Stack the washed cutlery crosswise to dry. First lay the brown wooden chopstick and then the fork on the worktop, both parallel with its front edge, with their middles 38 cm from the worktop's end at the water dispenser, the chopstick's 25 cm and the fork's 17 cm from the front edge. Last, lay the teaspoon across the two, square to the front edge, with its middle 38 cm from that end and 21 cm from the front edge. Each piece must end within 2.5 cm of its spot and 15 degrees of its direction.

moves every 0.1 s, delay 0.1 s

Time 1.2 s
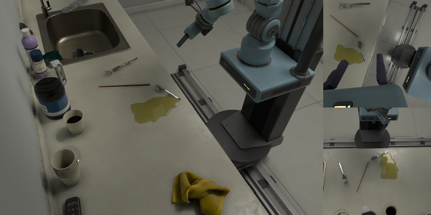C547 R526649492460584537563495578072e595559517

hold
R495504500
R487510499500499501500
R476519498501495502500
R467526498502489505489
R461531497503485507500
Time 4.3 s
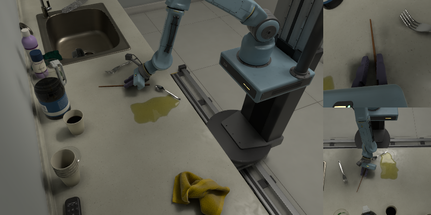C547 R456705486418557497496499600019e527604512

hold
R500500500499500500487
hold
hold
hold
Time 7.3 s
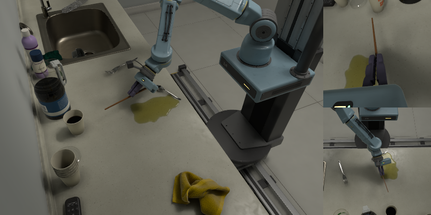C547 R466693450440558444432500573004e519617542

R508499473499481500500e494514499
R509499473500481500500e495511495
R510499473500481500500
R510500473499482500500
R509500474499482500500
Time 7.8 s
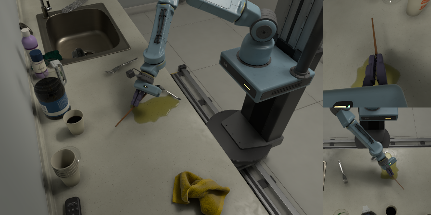C547 R471693433466557425409500542004e517622537

R509501474500482500500
R510500473500481500500e502494469
R511500474500481500500e502496467
R510500474499481500500e502500468
R510502475500482500500
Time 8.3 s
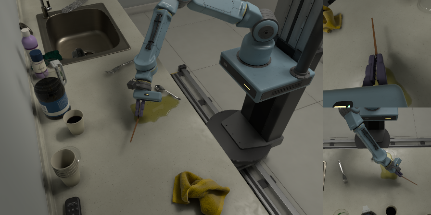C547 R476693420490557418401500512004e517621521

R510502475500482500500
R510503476500482500500
R509505476500481500500
R509507475500481500500e501521465
R510508475500482500500e502524464
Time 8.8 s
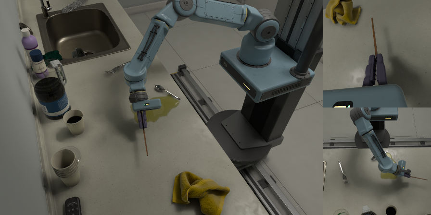C547 R481695405522557421403500474004e517629504

R510515474500485500500
R508522476500489500500
R505522484
R502517494
R500509500
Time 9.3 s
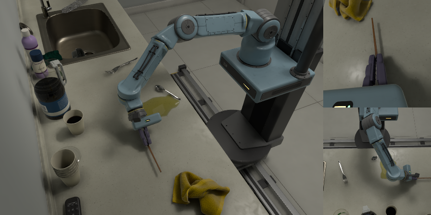C547 R484705397532557424408500461004e518642491

R500505500500500500513
hold
hold
hold
hold
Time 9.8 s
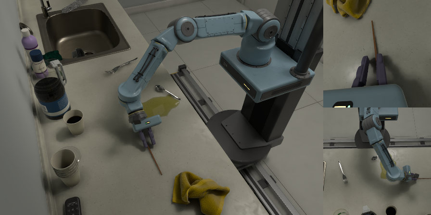C547 R484705397532557424408500461019e518643491

hold
R498490500
R496479503
R495472516500502500500
R493472532500505500500
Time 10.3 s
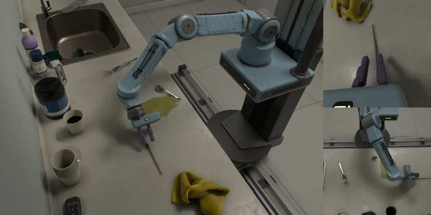C547 R483698399531557424407500462019e518637494

R490478544500509500500
R489487549500513500500e497467551
R489495552500515500500
R488498553500516500500
R488501552500516500500
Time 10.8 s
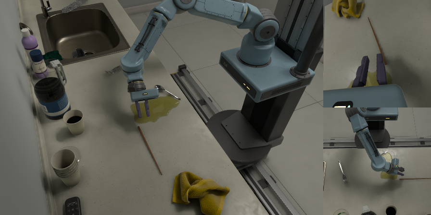C547 R476692429509557418401500489019e518620520

R488501553500516500503
R487501554500516500500
R488502552500515500500
R487503553500516500500e508499550
R487502554500516500500
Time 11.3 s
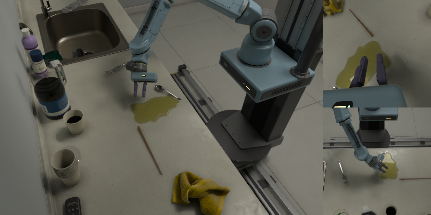C547 R470693458484557420402500519022e521615546

R487501555500516500500
R487501554500516500500
R487502554500516500500
R487502554500516500500
R488502554500516500500
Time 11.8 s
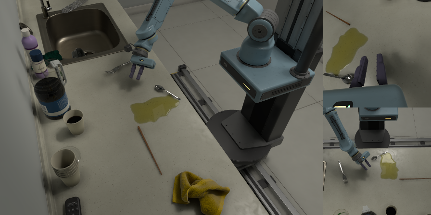C547 R464694485463557427411500545022e529617571

R488502555500516500500
R488502555500516500500
R487502555500516500500
R488502553500514500500
R489502551500511500500
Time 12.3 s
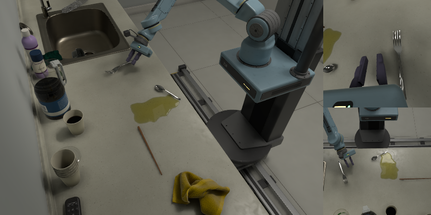C547 R458695515444558441427500569022e540623591

R492502540500506501500
R495502527500503500500
R497501513
hold
hold
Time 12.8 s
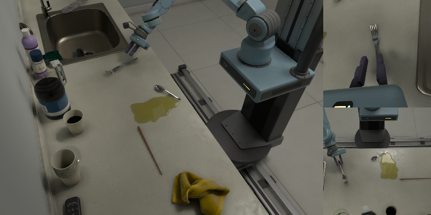C547 R456696528440557444432500573022e544622594

hold
R495505495
R490511491
R488518489
R489522489
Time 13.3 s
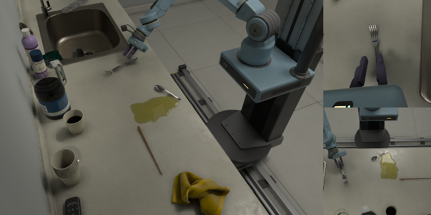C547 R452700525440557444432500573022e540627593

R493520493
R498514498500501501500
R500508501
R500504501500500500500
R500501500
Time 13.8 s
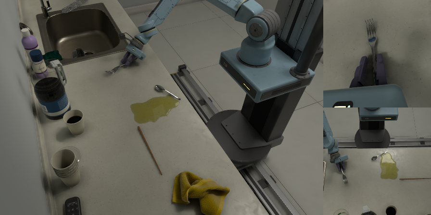C547 R451707523440557444432500573022e537636594

hold
hold
R500500499500500500486
hold
R500500500
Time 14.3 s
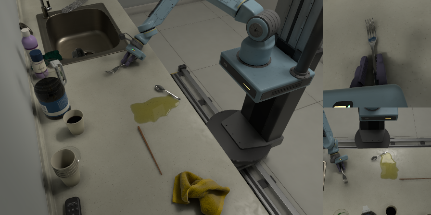C547 R451707523440557444432500573008e537636594

hold
hold
hold
R500497500
R500492500
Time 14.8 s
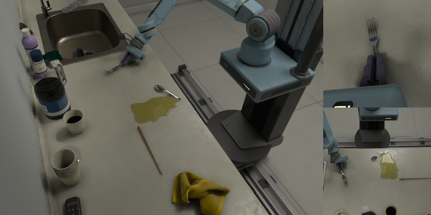C547 R451707523440557444432500573008e537635594

R500485499
R500479499
R501479500
R501483500
R500489500
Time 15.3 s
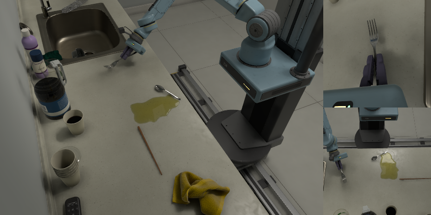C547 R451697523440557444432500573008e539624591

hold
hold
hold
R504499491500499500500
R508498480500498500500
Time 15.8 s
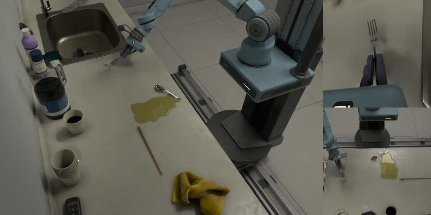C547 R452696520440557444431500573008e539623590

R514499467500495500500
R518499458500491500500
R521499451500487500500
R522499450500484500500
R522499451500484500500
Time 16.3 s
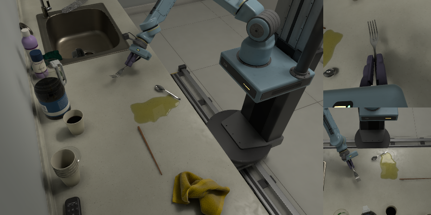C547 R462696496454557433418500557008e533623583

R522499450500483500500
R523499450500483500500
R522499451500484500500
R523499451500484500500
R523499451499483500500e487495462
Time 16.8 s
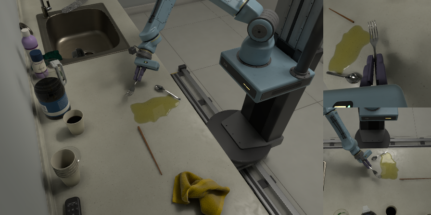C547 R472695472474557422405500532008e526617563

R523499452500483500500e488497461
R523500451500483500500e490497458
R522499452500484500500e492497457
R522499453500484500500e493498456
R523499452500483500500e494500455
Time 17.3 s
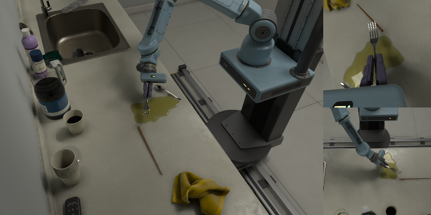C547 R484694445499557418400500501008e520615541

R523500452500484500500e495504455
R522501452500484500500e496507454
R522502452500483500500e497510454
R522506454500484500500
R521510455500486500500
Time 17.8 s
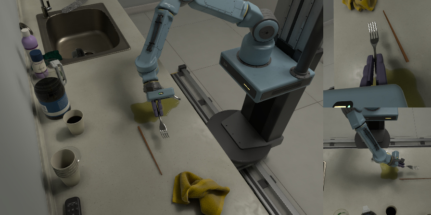C547 R496696419524557422405500470008e518619516

R518516461500490500500
R514522469500495500500
R507521482
R502517494
R500510500
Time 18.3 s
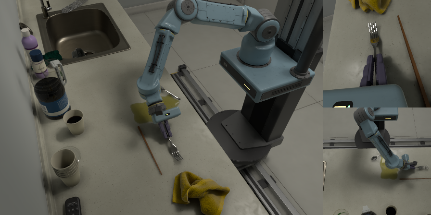C547 R502705405532557425408500461008e517629503

R500505500500500500515
R500502500
hold
hold
hold
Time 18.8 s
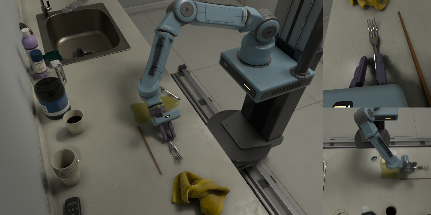C547 R502707405532557425408500461023e517630503

hold
R498489500
R497479500500501500500
R499476503500506500500
R500479507500513499500
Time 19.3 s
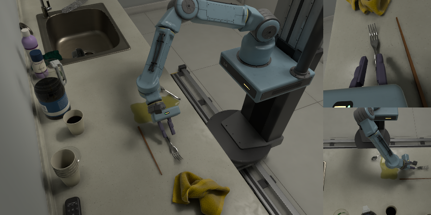C547 R502699406527557423406500467023e519624504

R500484509500517500500
R500489508500519500500
R500494508500519500500
R499495509500519500500
R499496510501519500500
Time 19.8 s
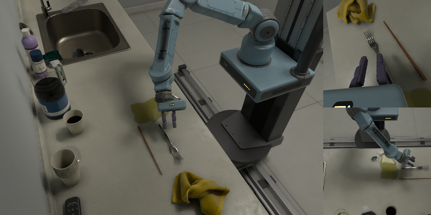C547 R501694411499557418400500501023e518619517

R499496510501520500500e488524533
R498496510500520500500
R498497511500519500500
R499498512501520500500
R499498512500520500500
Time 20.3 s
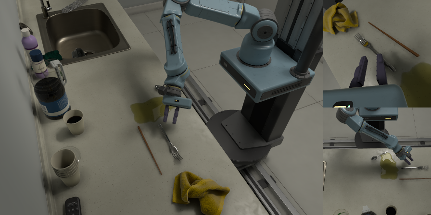C547 R501693416473558423406500533023e513631531

R499499512500520500500
R500501512501520499500
R501500512501519499500
R501501513500519500500
R501502514500520500500e502494487
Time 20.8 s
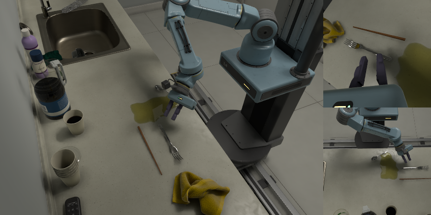C547 R502693424445558440426500568023e513631529

R502502513501520499500e505485481
R501502513501520499500e509476476
R502502514501520500500
R502502514501519500500
R502502515501519499500e509483477
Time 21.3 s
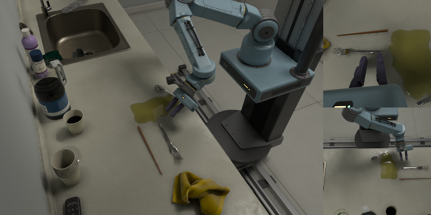C547 R502693431429559461452500588023e517622518

R503503515501519499500e513477473
R504503515501520499500e517473470
R504503516501520499500e519475471
R503502516501519499500e515483476
R503502516501519499500e509492482
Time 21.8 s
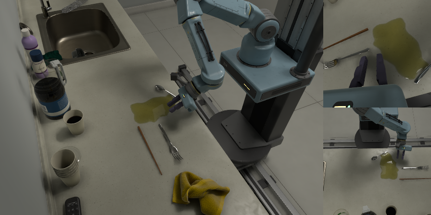C547 R504694439420559489487500599023e525611504

R504502517501520500500e505498486
R504502518500520500500
R505502517500519499500
R505502518501519499500
R506502519501519499500
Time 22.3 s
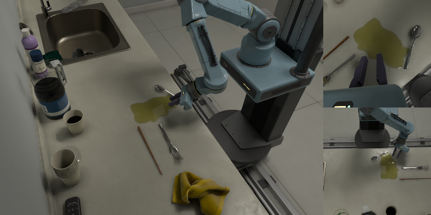C547 R507695449422560519523500597023e527611498

R506502521500519500500e499504497
R506502523500520500500e497505500
R507503525500520499500
R508502527500518499500
R508502527501512500500
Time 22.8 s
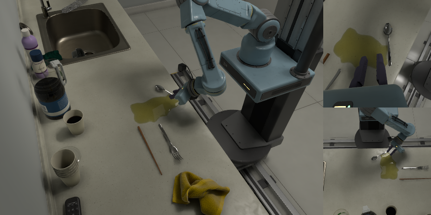C547 R511696463435561546558500582023e526612499

R507502523501506500500
R505501514
hold
hold
hold
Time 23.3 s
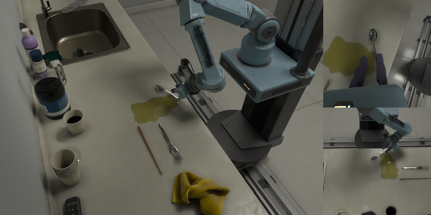C547 R513696468436560548560500580023e525611502

R494504503e495505506
R488508507
R485514509500499500500
R487518509
R492517505
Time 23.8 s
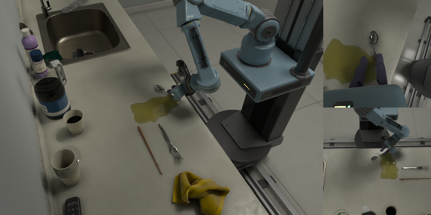C547 R507703472436560548560499580023e522615505

R497513502
R500508499
R500504500
hold
hold
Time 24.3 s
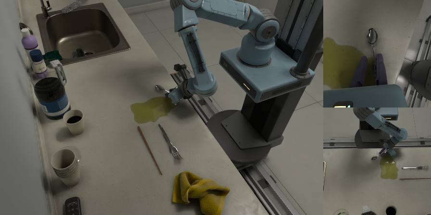C547 R507706472436560548559499580023e521618504

R500500500499500500485
hold
hold
hold
R500500500500500500497
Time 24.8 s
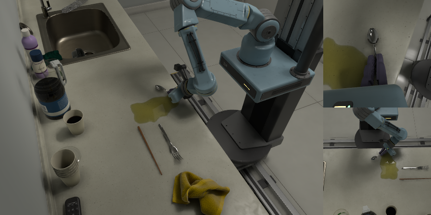C547 R507706472436561547559500580006e521618504

hold
hold
R500495500
R500489500e502493504
R500481500e505487506
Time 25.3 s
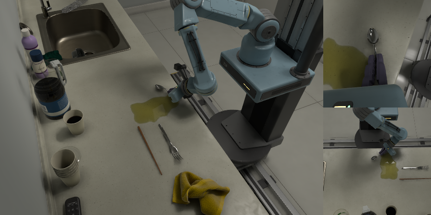C547 R507703472436561547559500580005e521617505

R500478500e507483507
R500479500e507484506
R500484500e505488504
R500492500501500500500e502495502
Re501499500
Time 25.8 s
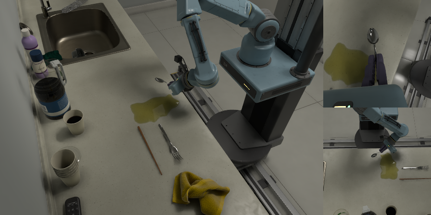C547 R507694472436560547560500580005e524610508

hold
hold
R498500490500498500500
R497500480500496500500
R496500470500491500500
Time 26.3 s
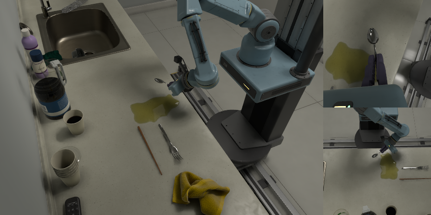C547 R506695466434560545556499583005e525610505

R494499464499486500500e502504486
R494499462499483500500e501505488
R494500462499483499500e501504489
R494499462499483499500e501504490
R495499462499482500500e501505491
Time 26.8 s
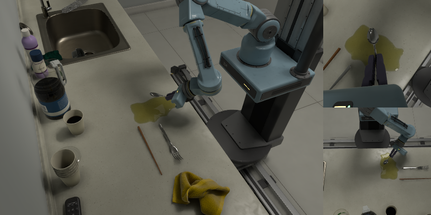C547 R502694448425562525531500595005e526612498

R495499462500482500500e500506492
R495500462500482499500
R495500462499482499500
R495500462499482499500
R495501462499483500500e496512495
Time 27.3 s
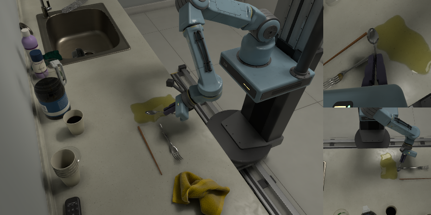C547 R500694427422563499498500600005e526616494

R495503462499483500500e495515495
R495505462500482499500e495515495
R496506462500482499500e495517494
R496512466499486500500e496521490
R496518471499491500500e498523486
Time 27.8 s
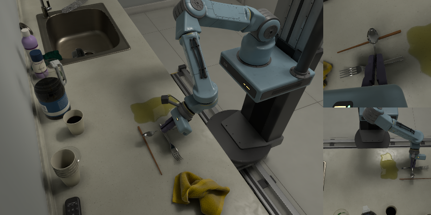C547 R497698407427564475468500595005e523625490

R498519482500495500500e498520490
R500516493
R499510500
R500505500500500499516
hold
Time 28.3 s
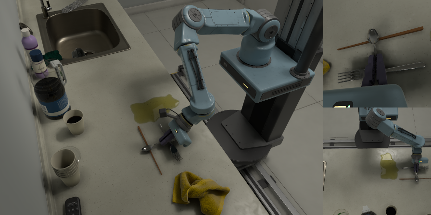C547 R496705402429564472464500593008e523631486

hold
hold
hold
hold
R499489502
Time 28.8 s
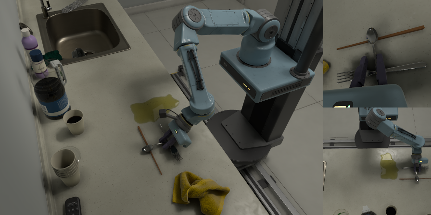C547 R496705402429565472464500593022e523632487

R500477504500500500514
R507464506e504474511
R516457507500500500529e508467511
R527459510e512463510
R534465513500500500524e513466509
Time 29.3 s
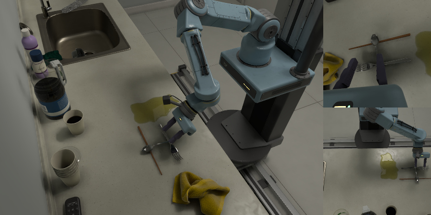C547 R505685406429564472464500593056e526616491

R528476512e511475506
R520485508e508483503
R511493504e504492501
hold
hold
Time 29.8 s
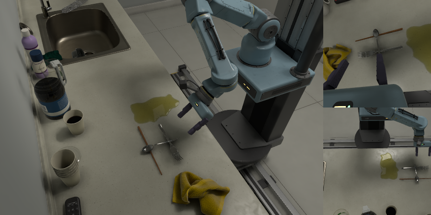C547 R512679409429564472464500593072e530608494

hold
hold
hold
hold
hold
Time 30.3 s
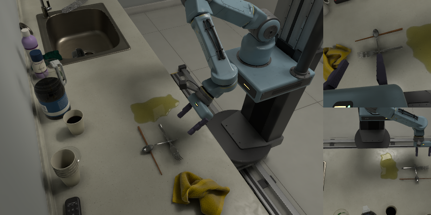C547 R512679409429564472464500593072e530609494

hold
hold
hold
hold
hold
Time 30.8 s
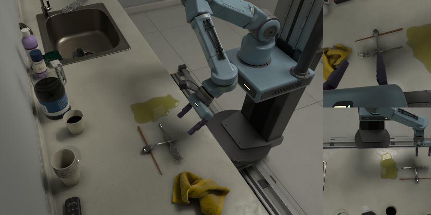C547 R512679409429564472464500593072e530609494

hold
hold
hold
hold
